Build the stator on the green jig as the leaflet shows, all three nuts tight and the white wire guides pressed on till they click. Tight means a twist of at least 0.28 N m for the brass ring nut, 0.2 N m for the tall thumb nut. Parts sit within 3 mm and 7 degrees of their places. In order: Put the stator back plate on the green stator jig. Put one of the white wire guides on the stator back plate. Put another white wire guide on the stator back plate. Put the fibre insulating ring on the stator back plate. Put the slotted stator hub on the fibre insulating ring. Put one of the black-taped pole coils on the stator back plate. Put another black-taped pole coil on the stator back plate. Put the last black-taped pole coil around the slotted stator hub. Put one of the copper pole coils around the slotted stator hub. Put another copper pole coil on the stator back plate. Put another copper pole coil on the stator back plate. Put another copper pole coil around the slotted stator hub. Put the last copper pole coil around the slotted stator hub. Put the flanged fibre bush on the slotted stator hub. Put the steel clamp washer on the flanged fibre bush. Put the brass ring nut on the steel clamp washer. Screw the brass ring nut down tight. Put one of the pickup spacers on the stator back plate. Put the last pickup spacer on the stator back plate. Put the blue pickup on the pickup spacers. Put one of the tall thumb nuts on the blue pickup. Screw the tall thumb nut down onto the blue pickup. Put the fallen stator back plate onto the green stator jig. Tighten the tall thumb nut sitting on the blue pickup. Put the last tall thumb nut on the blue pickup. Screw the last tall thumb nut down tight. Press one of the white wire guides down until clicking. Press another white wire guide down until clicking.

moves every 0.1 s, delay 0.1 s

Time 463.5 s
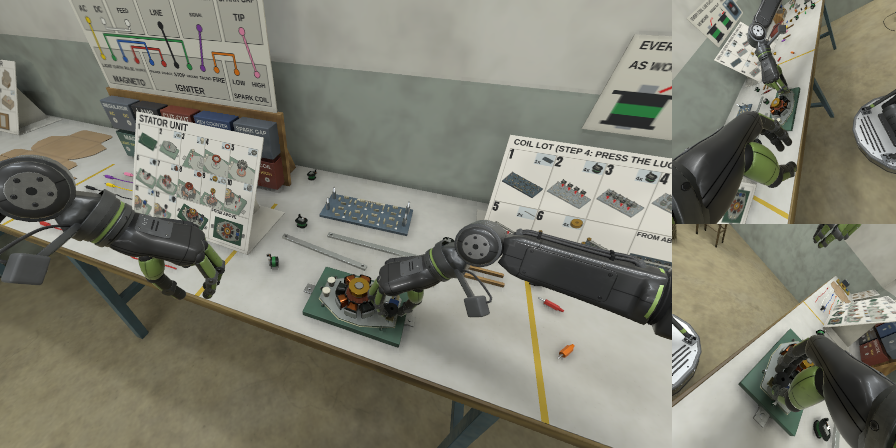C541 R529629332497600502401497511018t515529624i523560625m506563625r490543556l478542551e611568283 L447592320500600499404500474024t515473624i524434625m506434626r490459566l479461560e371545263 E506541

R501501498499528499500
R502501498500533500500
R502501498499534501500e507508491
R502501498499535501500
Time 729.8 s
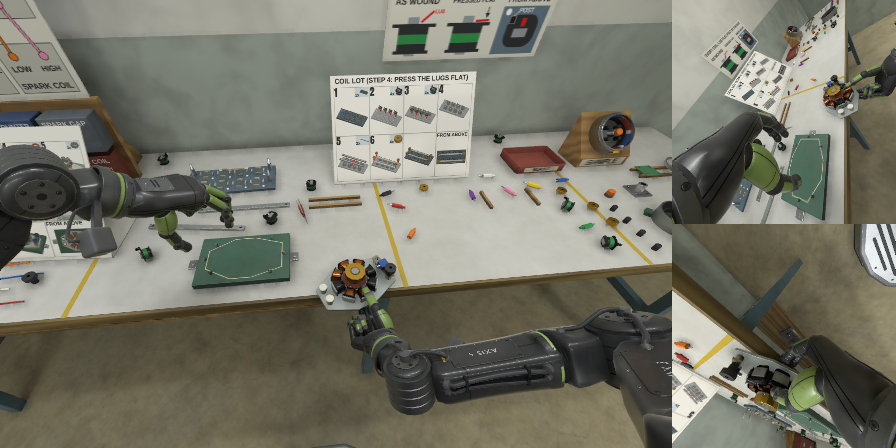C546 R517639331472499596499600501026t515527624i524567625m507567625r490543556l478542551e599597288 L447591335507599515423515438060t515491624i524416626m507416625r490460566l478461560e379578263 E494546

L506501477493516505500e505502508
L505500481494513503500e505502507
L503499485495510502500e504501506
L502499490497507502500
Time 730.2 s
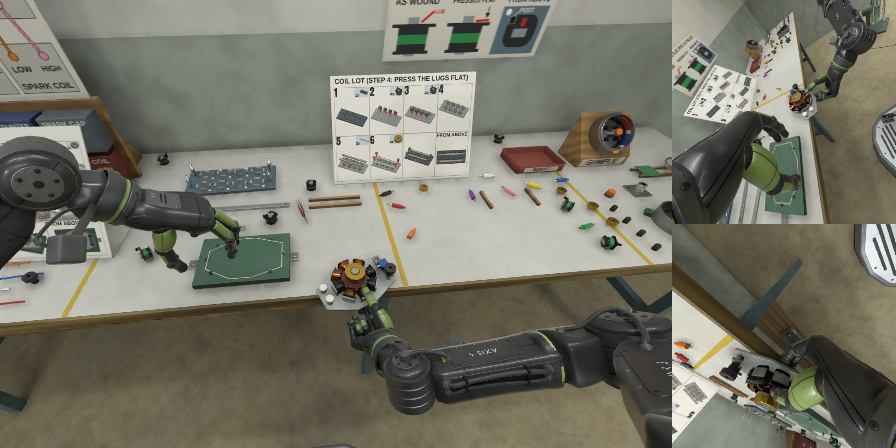C546 R517639332472499596499600501026t515527624i524567625m507567625r490543556l478542551e599597288 L449593324502600503409503458060t515491624i524416626m507416625r490460566l478461560e381579266 E494546

L501499495
L501499498499501500500
hold
L501499499
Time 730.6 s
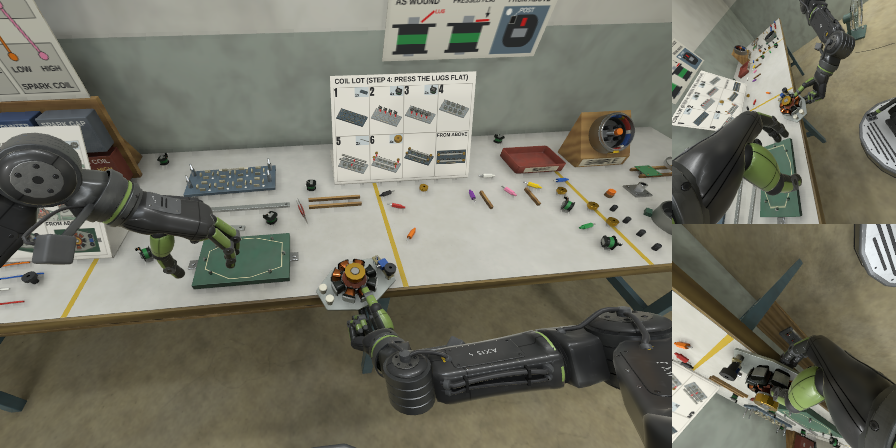C546 R517639332472499596499600501026t515527624i524567625m507567625r490543556l478542551e599597288 L450593321500600500406500465060t515491624i524416626m507416625r490460566l478461560e381579267 E494546

hold
hold
L501499499t500499500m500501500
L505500501t500496500i500501500
L511500503t500492500i500503500m500504500r500500497l501499498
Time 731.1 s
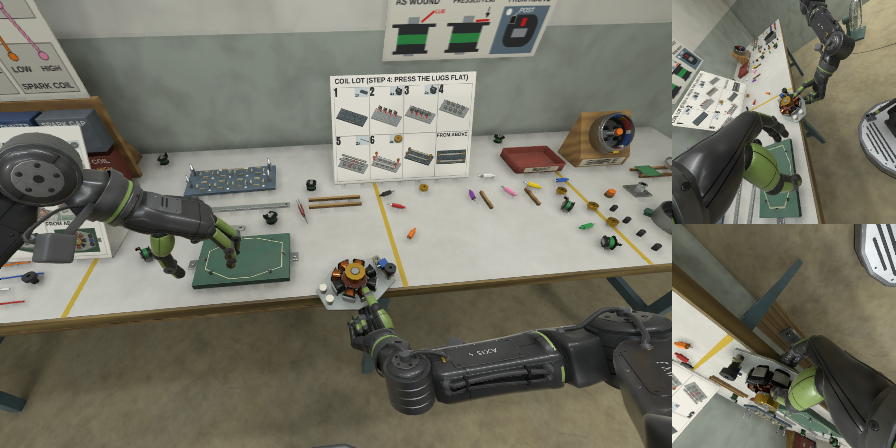C546 R517639332472499596499600501026t515527624i524567625m507567625r490543556l478542551e599597288 L450593321500600499406500465059t515490624i524416626m507416625r490460566l478461560e382579267 E494546

L519501506501499500500t500501500i500501500m500500501r500501500l501500500
L526503508t500503500m500499500r500500501
L535505511500499500500
L542507513500498500500
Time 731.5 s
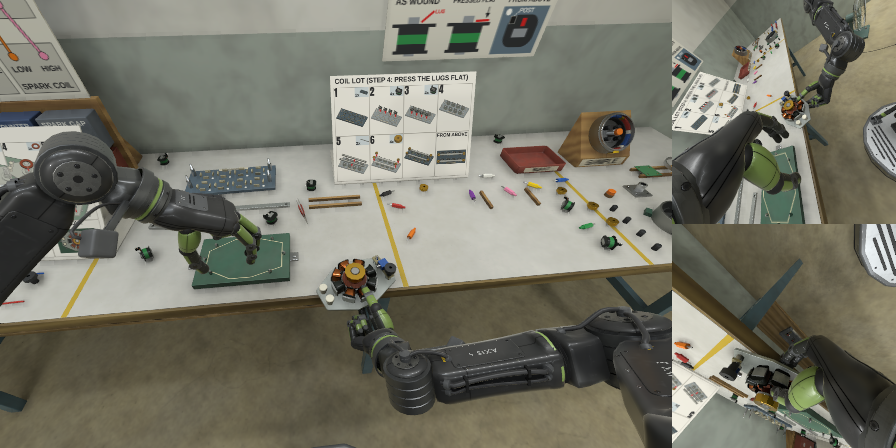C546 R517639332472499596499600501026t515527624i524567625m507567625r490543556l478542551e599597288 L459594325500600500407500464057t515489624i524417626m507417625r490460566l479461560e386581273 E494546

L544508514501498500500
L543510514501498500500
Rm498484493 L543512514501498500500
L542515513501498500500
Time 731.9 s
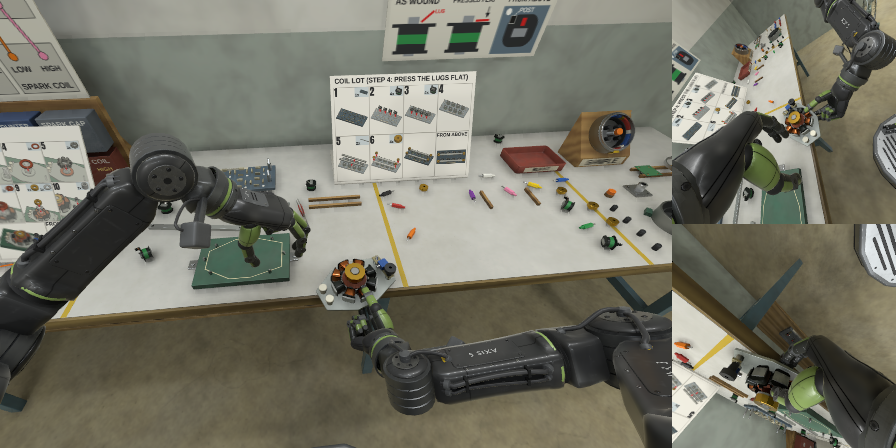C546 R516639331472499596499600501026t515527624i524567625m507567625r490543556l478542551e599597288 L478599331500600500408500461058t515490624i524417626m507417625r490460566l479461560e399584285 E494546

L541517513501498500500
L540519513501498500500
L540520513501498500500
L538521512501498500500
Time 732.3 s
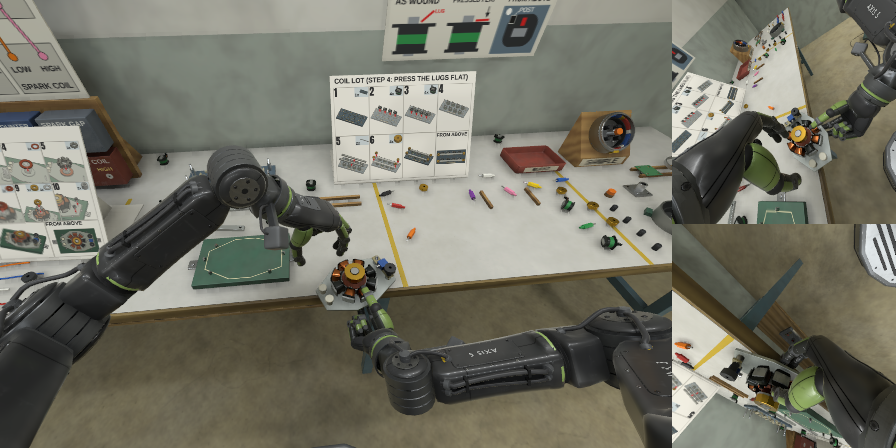C546 R516639331472499596499600501026t515527624i524567625m505568625r490543556l478542551e599597288 L496607338499600500409499458058t515490624i524417626m507417625r490460566l479461560e413588292 E494546

L532519510
L525515508501499499500
L516510505
L509506502500499500500
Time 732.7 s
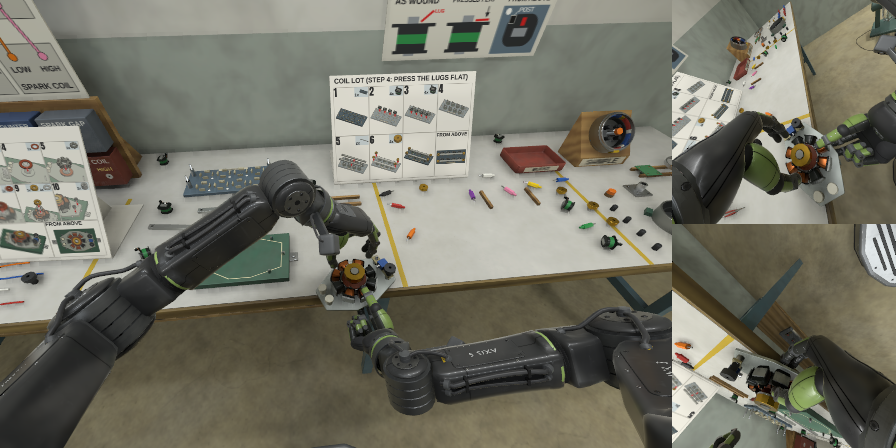C546 R516639331472499596499600501026t515527624i523567625m505567625r490543556l478542551e598597288 L509615342500600500410500457058t515490624i524417626m507417625r490460566l479461560e426590296 E494546

L505503500
hold
hold
L499499499
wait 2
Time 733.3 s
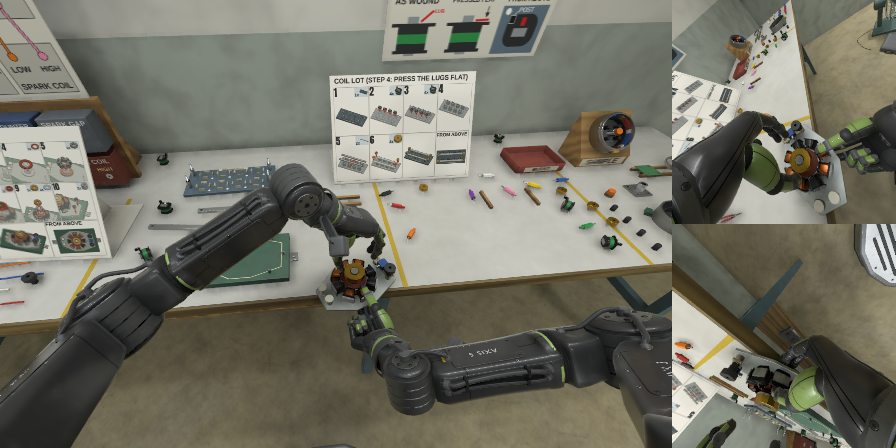C546 R516639331472499596499600501026t515527624i523567625m505567625r490543556l478542551e598597288 L512616343499600500410500456058t515490624i524417626m507417625r490460566l479461560e429591296 E494546

Rt505529489 L498499499
hold
L498498499
L499498499
hold
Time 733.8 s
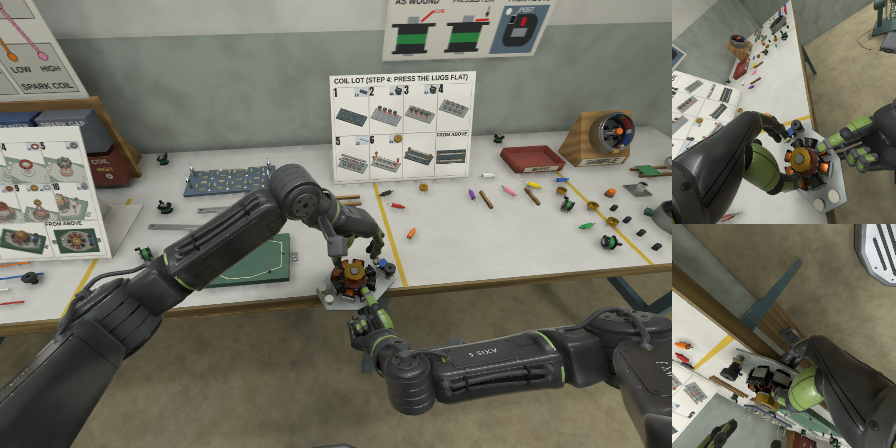C546 R516639331472499596499600501026t515526624i523567625m505567624r490543556l478542551e598597288 L511616343499600500410500456058t515490624i524417626m507417625r490460566l479461560e428591296 E494546

hold
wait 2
L499507497t500498500
L499514495500501500500t500494500i500502500m500503500r500500499l500500499
L499517496t500499500i500500499m499500500r500500499l499500500
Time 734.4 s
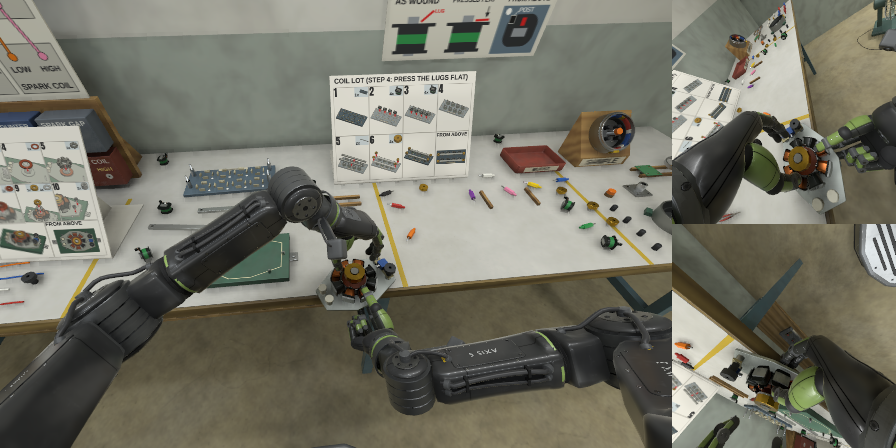C546 R516639331472499596499600501026t515526624i523567625m505567624r490543556l478542551e598597288 L511619342499600500410499456057t515489624i524417626m507417625r490460566l479461560e428592296 E494546

L499516498t500495500i500503500m500503500l500500499
L500514498t500501500i500501500m500501500r500500501l500500501
L500511499l501500500
L499507499i500499500
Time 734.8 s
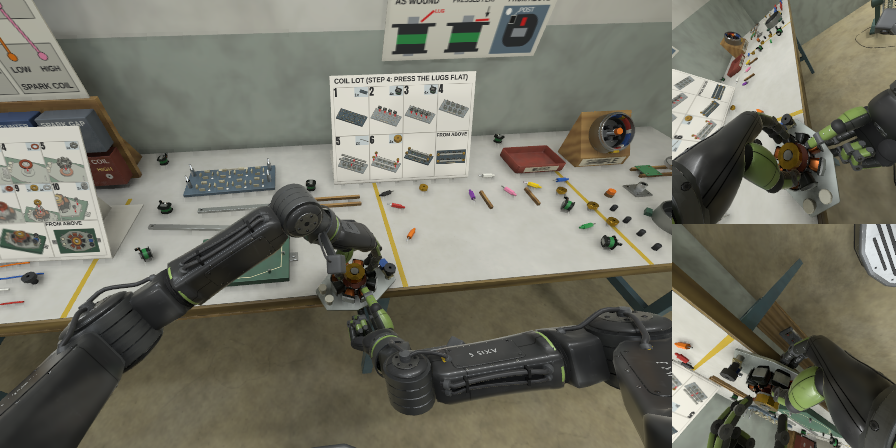C546 R516639331472499596499600501026t515526624i523567625m505567624r490543556l478542551e598597288 L511625342499600500410499457051t515486625i524420625m506419625r490460566l479461560e428595293 E494546

L499504499
L500502499t500501500
L500500499
hold
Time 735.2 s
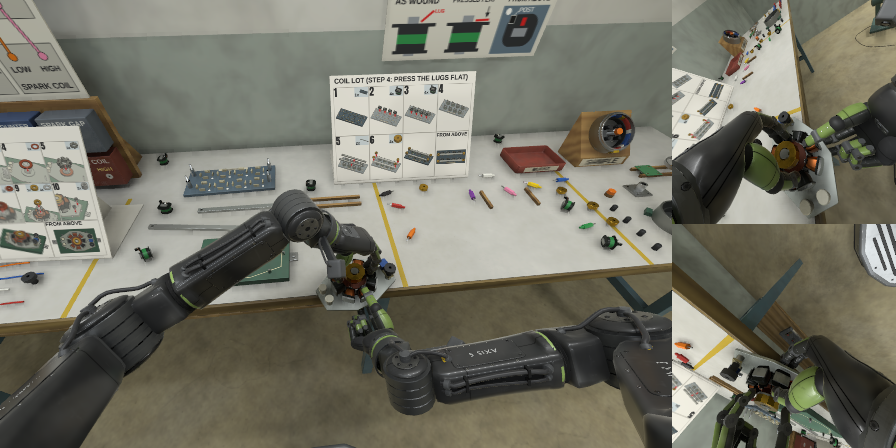C546 R516639331472499596499600501026t515526624i523567625m505567624r490543556l478542551e598597288 L511628342499600500410499457053t515487624i524419625m506419625r490460566l479461560e428596293 E494546

Rt504530489
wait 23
Ri498483494 L499500499t500495500i500505500m500505500
hold
Lt500495500i500505500m500505500
Rm500485494 Lt500496500i500505500m500505500
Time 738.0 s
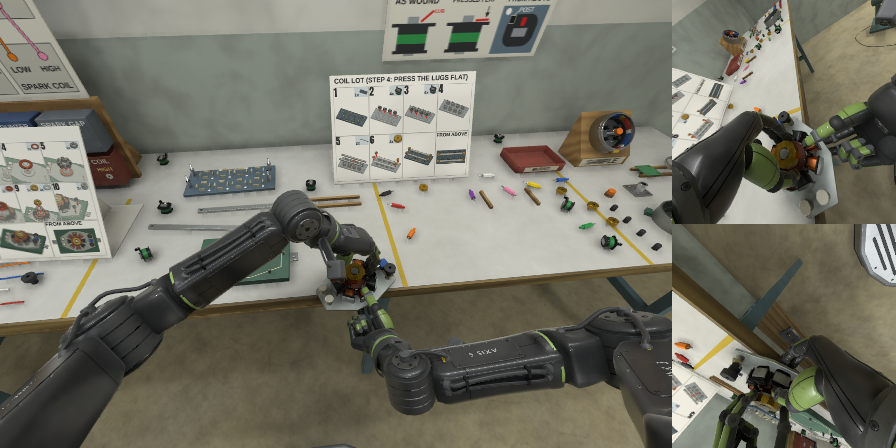C546 R516639331472499596499600501026t514526624i523567625m505567624r490543556l478542551e598597288 L511628342499600500410499457045t515483625i524423625m506423625r490460566l479461560e428596292 E494546

Lt500496500i500505500m500499500
Lt500496500i500505500m500499500
Lt500496500i500500499
Lt500496499i500503499m500503499
Lt501486497i499509498m500508498r500500498l500500498
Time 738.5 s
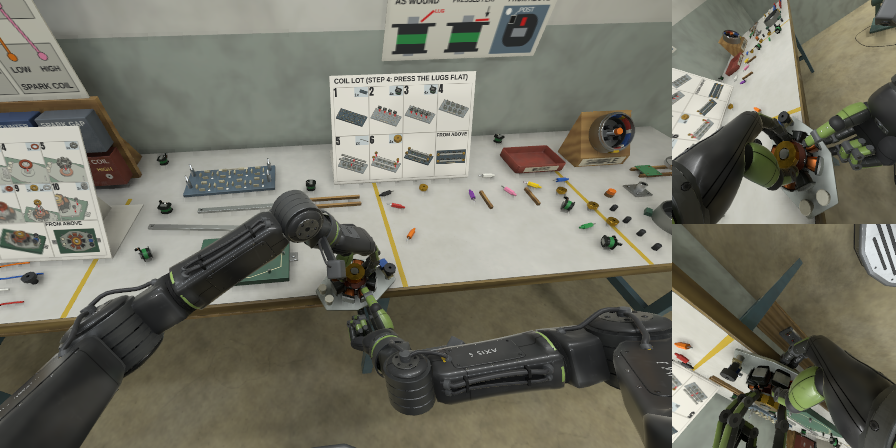C546 R516639331472499596499600501026t514526624i523567625m505567624r490543556l478542551e598597288 L511628342499600500410499457039t515478624i524427625m506424625r490460566l479461559e428596293 E494546

Lt501482496i499511499m500510498r500500497l500500497
Lt502480495i498512498m500510498r500500497
Lt502479494i498512497m500510497r500500497l501500497
Lr500500497
Lr500500497l501499498
Lr500500497l500500498
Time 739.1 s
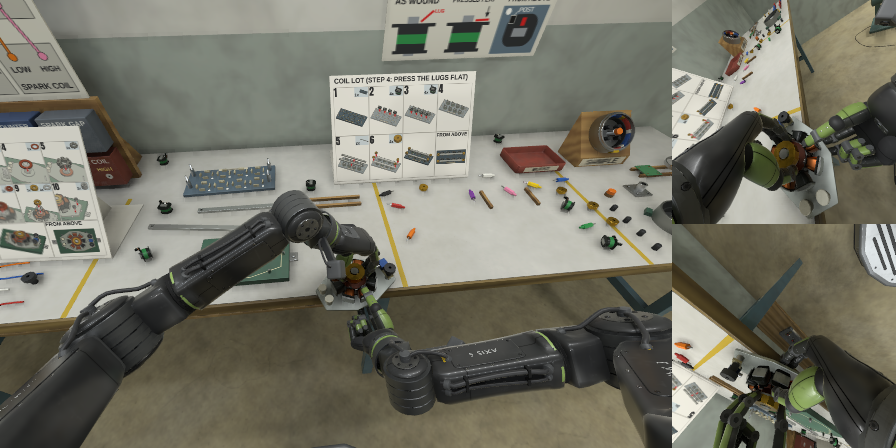C546 R516639331472499596499600501026t514526624i523567625m505567624r490543556l478542551e598597288 L511628342499600500410500457036t515477624i524428625m507425625r490460561l479461555e428596292 E494546

hold
Lr500499497l500500498
hold
hold
Lr499499499l500499499
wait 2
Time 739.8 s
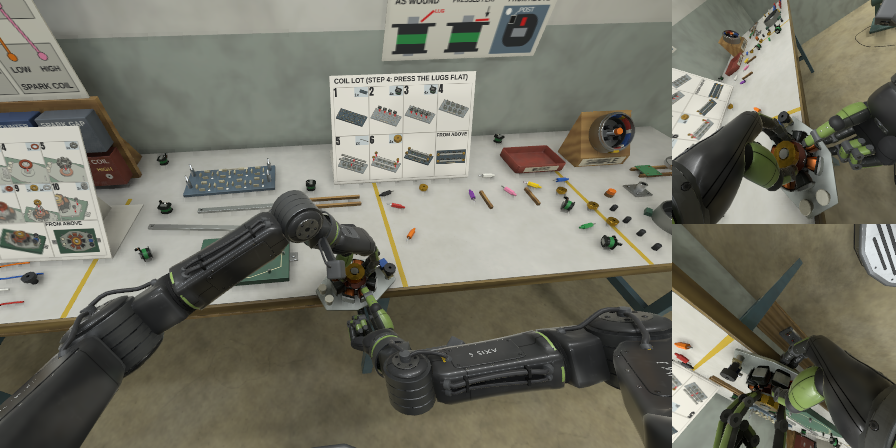C546 R516639331472499596499600501026t514526624i523567625m505567624r490543556l478542551e598597288 L511628342499600500410500457036t515477624i524428625m507425625r490459557l478460551e428596292 E494546

Lm499510497r500498499l500499499
hold
Rt505530489 Lt503478494
Lt503475493i498514497m500512497
Lt503472491i498516496m500514496
Lt503470490i498517496
hold
Li498516496
Lt502479494i498512497m500510497l500499500
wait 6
R500498498t503520494i499489497m500490496
R500496498t501505499i500497499m500497499
R500494498t500498500i500501500m500501500
R500493498t500496500i500503500m500503500
